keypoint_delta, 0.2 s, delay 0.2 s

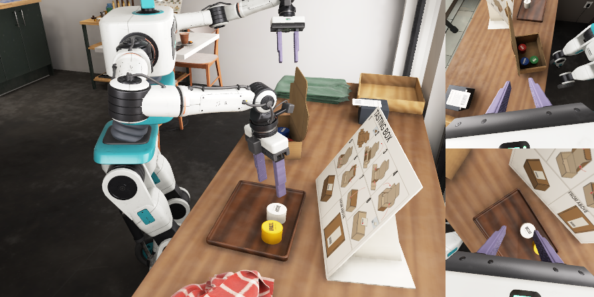R 124 581 897, 15 98 9, 48 0 -87, 76. L 254 419 1548, 1 87 -50, -100 0 -2, 50. Base. Camera 685, -1 47 88, 100 1 0

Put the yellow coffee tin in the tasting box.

R494510415496500499502499502 L500500500500500500500500500
